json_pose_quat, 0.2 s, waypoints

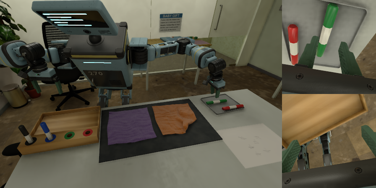R 381 -205 960, 0 -1 -100, -1 -100 1, 110. L 165 747 829, -8 23 -97, -96 -28 1, 37. Base. Camera 976 331 1351, -83 -7 -55, -8 100 -2
{"right": {"position": [0.381, -0.205, 0.960], "rotation": [0.006, 1.000, -0.004, 0.001], "gripper": 0.110}, "left": {"position": [0.165, 0.747, 0.829], "rotation": [0.068, -0.795, 0.595, 0.099], "gripper": 0.037}, "base": [0.000, 0.000, 0.000]}

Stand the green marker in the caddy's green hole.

{"left": {"position": [0.165, 0.749, 0.827], "rotation": [0.070, -0.794, 0.595, 0.099]}}
